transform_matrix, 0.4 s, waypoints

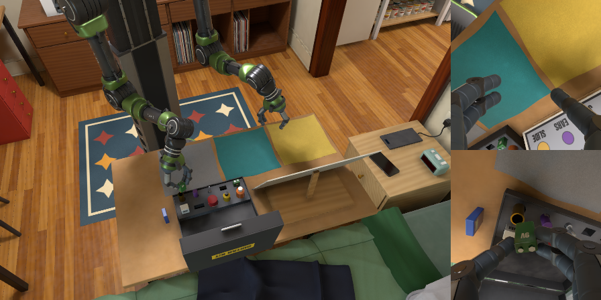R 518 -223 130, 21 1 -98, -6 100 0, 21, tips 0 -20 145, 12 18 147, -12 19 146. L 541 232 162, 0 0 -100, 90 43 0, 59, tips 0 39 146, 12 -38 147, -12 -37 146. Base. Camera 1204 -511 1198, -51 38 -77, 63 78 -4
right matrix: -0.975 -0.058 0.214 0.518 -0.057 0.998 0.010 -0.223 -0.215 -0.002 -0.977 0.130; gripper: 0.021; thumb: 0.000 -0.020 0.145; index: 0.012 0.018 0.147; middle: -0.012 0.019 0.146
left matrix: -0.427 0.904 0.003 0.541 0.904 0.427 0.003 0.232 0.002 0.004 -1.000 0.162; gripper: 0.059; thumb: 0.000 0.039 0.146; index: 0.012 -0.038 0.147; middle: -0.012 -0.037 0.146
base: 0.000 0.000 0.000

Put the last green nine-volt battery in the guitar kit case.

right matrix: -0.972 0.088 0.216 0.518 0.086 0.996 -0.017 -0.113 -0.217 0.002 -0.976 0.117; gripper: 0.006; thumb: 0.000 -0.013 0.143; index: 0.012 0.012 0.145; middle: -0.012 0.013 0.145
left middle: -0.012 -0.038 0.147
